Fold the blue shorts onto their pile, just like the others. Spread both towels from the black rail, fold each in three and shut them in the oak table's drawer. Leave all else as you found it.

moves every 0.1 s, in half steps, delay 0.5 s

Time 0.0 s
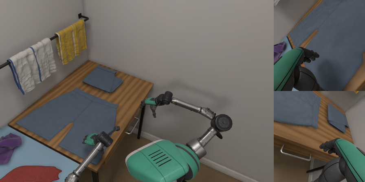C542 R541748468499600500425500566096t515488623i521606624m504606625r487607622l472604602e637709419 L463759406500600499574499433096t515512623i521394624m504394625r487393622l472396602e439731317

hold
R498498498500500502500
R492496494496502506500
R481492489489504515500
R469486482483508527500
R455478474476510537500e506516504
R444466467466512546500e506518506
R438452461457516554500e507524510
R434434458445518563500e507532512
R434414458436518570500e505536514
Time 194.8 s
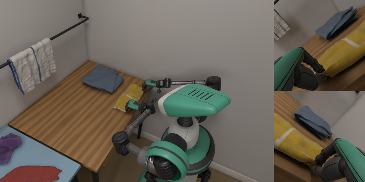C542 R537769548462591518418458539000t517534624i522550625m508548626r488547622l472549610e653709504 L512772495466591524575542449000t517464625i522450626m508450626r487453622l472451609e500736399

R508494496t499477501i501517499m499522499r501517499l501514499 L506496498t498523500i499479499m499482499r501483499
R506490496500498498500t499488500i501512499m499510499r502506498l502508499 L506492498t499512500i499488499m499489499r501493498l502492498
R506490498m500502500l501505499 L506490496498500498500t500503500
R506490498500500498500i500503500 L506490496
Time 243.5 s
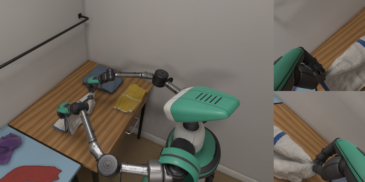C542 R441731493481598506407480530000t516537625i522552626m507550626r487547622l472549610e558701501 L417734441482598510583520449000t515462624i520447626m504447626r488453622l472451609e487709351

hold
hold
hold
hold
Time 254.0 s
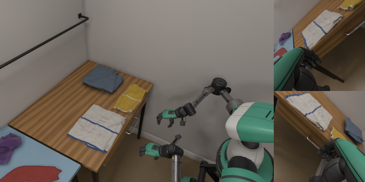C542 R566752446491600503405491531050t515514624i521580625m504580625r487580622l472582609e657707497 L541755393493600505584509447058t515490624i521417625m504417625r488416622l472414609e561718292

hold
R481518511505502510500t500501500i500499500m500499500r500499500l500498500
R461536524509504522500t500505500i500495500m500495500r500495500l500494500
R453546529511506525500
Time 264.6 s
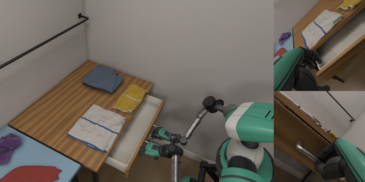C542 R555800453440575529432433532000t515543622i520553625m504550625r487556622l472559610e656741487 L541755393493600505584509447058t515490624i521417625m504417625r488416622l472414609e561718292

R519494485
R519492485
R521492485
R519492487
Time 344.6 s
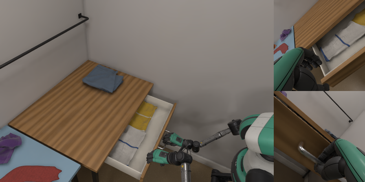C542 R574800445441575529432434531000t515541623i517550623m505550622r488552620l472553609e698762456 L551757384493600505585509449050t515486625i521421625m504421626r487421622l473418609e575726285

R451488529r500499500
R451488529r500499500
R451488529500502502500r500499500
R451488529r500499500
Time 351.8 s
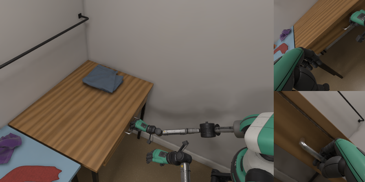C542 R515803472440574530432433530000t514551620i523547623m504551623r489546620l473552608e639752439 L551757384493600504585509449050t515486625i521421625m504421626r487421622l473418609e575726285

R504488498496500500500t501475505i500520503m500517502r499523502l500516501
R506486496t502472505i500518502m500515502r500517501l500513500
R506488496498500500500t503467505i501515502m500516503l501509500
R504494498t501487501i499509501m500517503r500507500l500506500
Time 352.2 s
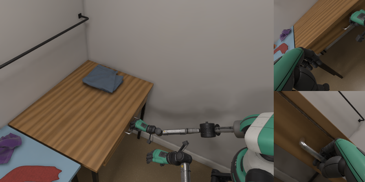C542 R515803472440575530432433530000t514551620i523547623m504551623r489546619l473552608e638752439 L551757384493600504585509449050t515486625i521421625m504421626r487421622l473418609e575726285

R502498500t500497500m500518503
Ri499504500m500518502
R500496500t500502500m500518503
R502494500m500518503
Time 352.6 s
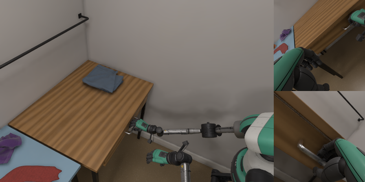C542 R516801471440575529433433532019t515529624i522564625m504560623r488567621l473569610e642755440 L551757384493600505585509449050t515486625i521421625m504421626r487421622l473418609e575726285

R500494500m500517503
Rm500515502
R498496502
R498496500m499515502
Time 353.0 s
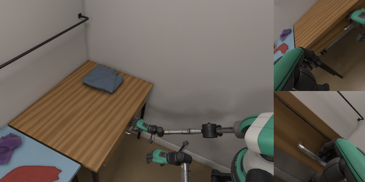C542 R517801471440575528433433532032t515521624i521571625m504566623r488572621l473573610e644756440 L551757384493600505585509449050t515486625i521421625m504421626r487421622l473418609e575726285

hold
Rm499513502
hold
Rm500512502
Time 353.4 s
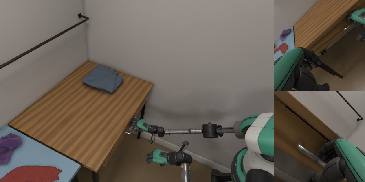C542 R518800471440574528433433532034t515522624i521571625m504571625r488572621l473573610e645757441 L551757384493600505585509449050t515486625i521421625m504421626r487421622l473418609e575726285

hold
R498494502m500511502
R502490500
R506490498m500510502
R508490496
R510488493m500505501
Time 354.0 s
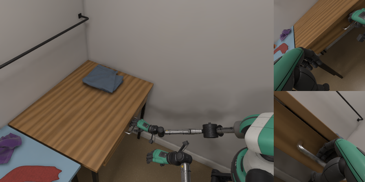C542 R518800471440574528433433532035t515522624i521571625m504573625r488572621l473573610e645757441 L551757384493600505585509449050t515486625i521421625m504421626r487421622l473418609e575726285

R516482491500500498500m500501500
R521480489m500493499
R521478489m500491498
R519476489m500492498
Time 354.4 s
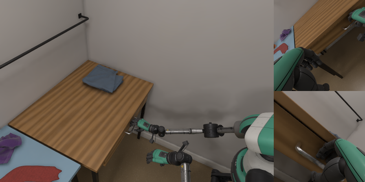C542 R519798470439574529433433532038t515522624i521571625m504578627r488572621l473573610e647758442 L551757384493600505585509449050t515486625i521421625m504421626r487421622l473418609e575726285

R521476489
R529474488500500498500
R543470484498500496500e544498536
R551466481498498496500e550494539
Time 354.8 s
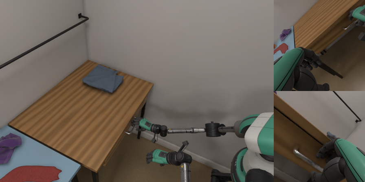C542 R522794469440574529433433532037t515522624i521571625m504577627r488572621l473573610e652759445 L551757384493600505585509449050t515486625i521421625m504421626r487421622l473418609e575726284

R553466481498498496500e550494533
R551464481498500496500e546492530
R551464481498500496500
R551464481498500496500
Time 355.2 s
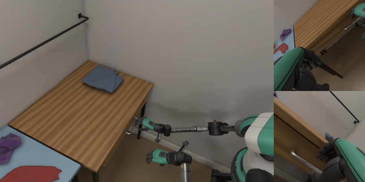C542 R528788466440575529432434532034t515522624i521571625m504572625r488572621l473573610e658760449 L551757384493600505585509449050t515486625i521421625m504421626r487421622l473418609e575726285

R553466483498500496500
R553464483498500496500
R551464483
R535474488500500498500
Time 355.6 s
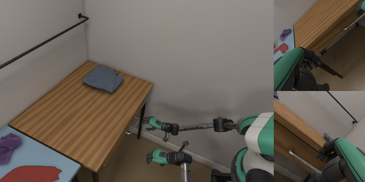C542 R540780462442577528431436533034t515522624i521571625m504572625r488572621l473573610e669759457 L551757384493600505585509449050t515486625i521421625m504421626r487421622l473418609e575726284

R514488495500500498500
R502498500
hold
hold
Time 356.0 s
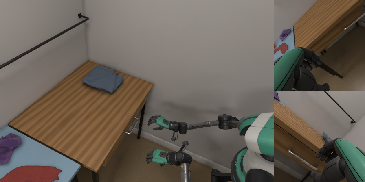C542 R551773459444578526429438534034t515522624i521571625m504572625r488572621l473573610e678757462 L551757384493600505585509449050t515486625i521421625m504421626r487421622l473418609e575726284

hold
hold
hold
hold
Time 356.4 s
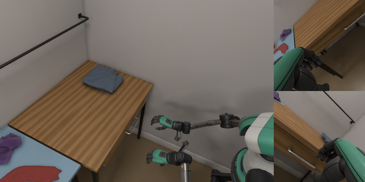C542 R555771457445579526428439534034t515522624i521571625m504572625r488572621l473573610e681756463 L551757384493600505585509449050t515486625i521421625m504421626r487421622l473418609e575726284

hold
hold
hold
hold
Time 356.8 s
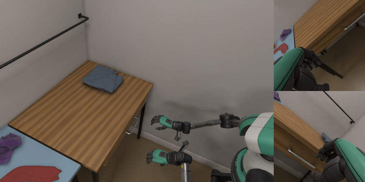C542 R555771458445579526429439534034t515522624i521571625m504572625r488572621l473573610e681756463 L551757384493600505585509449050t515486625i521421625m504421626r487421622l473418609e575726285

hold
hold
hold
hold
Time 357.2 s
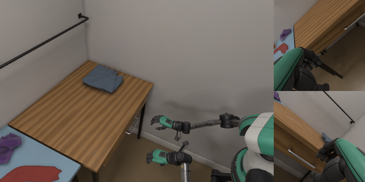C542 R555771458445579526429439534034t515522624i521571625m504572625r488572621l473573610e681756463 L551757384493600505585509449050t515486625i521421625m504421626r487421622l473418609e575726285

done
